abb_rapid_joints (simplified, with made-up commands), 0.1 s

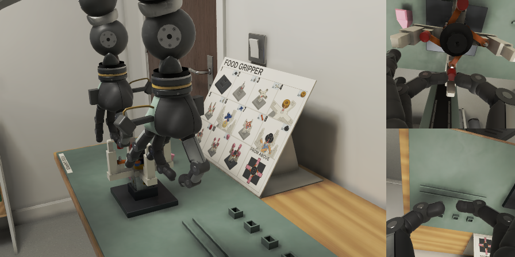R joints 129 58 -127 132 -75 12 53, 402 -289 183, 1 0 -100, -28 96 0, 14, tips 0 -17 129, 23 102 129, 0 15 131, -23 102 129. L joints 110 11 -107 119 -69 11 -70, 387 3 153, 0 0 -100, 5 -100 0, 8, tips 0 14 129, 23 -78 145, 0 -11 131, -23 -78 145. Torso joints 780. Base. Camera 172 -856 479, 40 86 -32, 90 -43 -4
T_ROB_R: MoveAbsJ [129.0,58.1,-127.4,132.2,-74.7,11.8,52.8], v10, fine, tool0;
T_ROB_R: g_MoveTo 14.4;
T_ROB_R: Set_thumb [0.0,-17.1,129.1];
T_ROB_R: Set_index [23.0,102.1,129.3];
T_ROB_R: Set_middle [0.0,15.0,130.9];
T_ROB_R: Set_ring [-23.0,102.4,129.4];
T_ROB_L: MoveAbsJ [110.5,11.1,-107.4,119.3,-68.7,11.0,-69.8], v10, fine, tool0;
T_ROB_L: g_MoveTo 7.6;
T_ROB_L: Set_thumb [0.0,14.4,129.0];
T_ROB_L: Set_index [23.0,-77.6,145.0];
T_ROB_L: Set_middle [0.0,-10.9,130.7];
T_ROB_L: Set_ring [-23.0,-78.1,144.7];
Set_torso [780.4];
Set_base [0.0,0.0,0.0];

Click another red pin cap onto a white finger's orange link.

T_ROB_R: g_MoveTo 14.5;
T_ROB_R: Set_thumb [0.0,-16.7,129.1];
T_ROB_R: Set_index [23.0,102.4,129.0];
T_ROB_R: Set_middle [0.0,15.1,130.9];
T_ROB_R: Set_ring [-23.0,102.0,129.7];
T_ROB_L: MoveAbsJ [109.7,11.0,-108.0,119.2,-68.4,9.9,-70.0], v80, fine, tool0;
T_ROB_L: g_MoveTo 0.0;
T_ROB_L: Set_thumb [0.0,0.4,119.6];
T_ROB_L: Set_index [23.0,-77.2,145.1];
T_ROB_L: Set_middle [0.0,12.1,114.1];
T_ROB_L: Set_ring [-23.0,-77.7,144.8];
